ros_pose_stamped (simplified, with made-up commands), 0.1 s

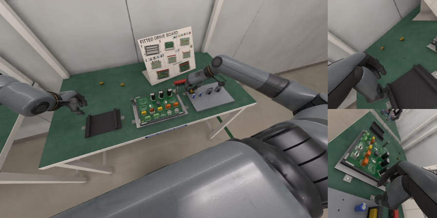R 506 -354 82, 19 -1 -98, 34 94 6, 12, tips 17 27 124, 25 66 124, 6 44 75, -13 40 67. L 527 229 150, 1 0 -100, -100 6 -1, 35, tips 17 -21 124, 26 -72 125, 6 -72 125, -13 -40 66. Base. Head -21 56. Camera 116 -26 578, 52 -20 -83, -36 -93 0
right_pose: {position: {x: 0.5063, y: -0.3536, z: 0.0818}, orientation: {x: 0.174, y: 0.980, z: 0.012, w: 0.096}}
right_gripper: {position: 0.0119}
right_thumb: {thumb_x: 0.0168, thumb_y: 0.0265, thumb_z: 0.1236}
right_index: {index_x: 0.0253, index_y: 0.0662, index_z: 0.1244}
right_middle: {middle_x: 0.0056, middle_y: 0.0437, middle_z: 0.0747}
right_ring: {ring_x: -0.0131, ring_y: 0.0401, ring_z: 0.0666}
left_pose: {position: {x: 0.5270, y: 0.2292, z: 0.1496}, orientation: {x: -0.686, y: 0.728, z: -0.002, w: 0.002}}
left_gripper: {position: 0.0345}
left_thumb: {thumb_x: 0.0166, thumb_y: -0.0211, thumb_z: 0.1236}
left_index: {index_x: 0.0258, index_y: -0.0721, index_z: 0.1248}
left_middle: {middle_x: 0.0056, middle_y: -0.0722, middle_z: 0.1248}
left_ring: {ring_x: -0.0131, ring_y: -0.0403, ring_z: 0.0663}
base: {forward: 0.0000, left: 0.0000, turn_left: 0.000}
head: {pan: -0.371, tilt: 0.981}

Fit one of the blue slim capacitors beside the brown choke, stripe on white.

right_pose: {position: {x: 0.4969, y: -0.3833, z: 0.0726}, orientation: {x: 0.174, y: 0.980, z: 0.009, w: 0.091}}
right_gripper: {position: 0.0124}
right_thumb: {thumb_x: 0.0168, thumb_y: 0.0258, thumb_z: 0.1235}
right_index: {index_x: 0.0258, index_y: 0.0667, index_z: 0.1246}
right_middle: {middle_x: 0.0056, middle_y: 0.0437, middle_z: 0.0749}
right_ring: {ring_x: -0.0131, ring_y: 0.0402, ring_z: 0.0667}
left_pose: {position: {x: 0.5272, y: 0.2294, z: 0.1495}, orientation: {x: -0.686, y: 0.728, z: -0.002, w: 0.002}}
left_thumb: {thumb_x: 0.0167, thumb_y: -0.0217, thumb_z: 0.1236}
left_index: {index_x: 0.0262, index_y: -0.0716, index_z: 0.1248}
left_middle: {middle_x: 0.0056, middle_y: -0.0714, middle_z: 0.1247}
left_ring: {ring_x: -0.0132, ring_y: -0.0403, ring_z: 0.0664}
base: {forward: 0.0000, left: -0.0001, turn_left: 0.000}
head: {pan: -0.370, tilt: 0.981}
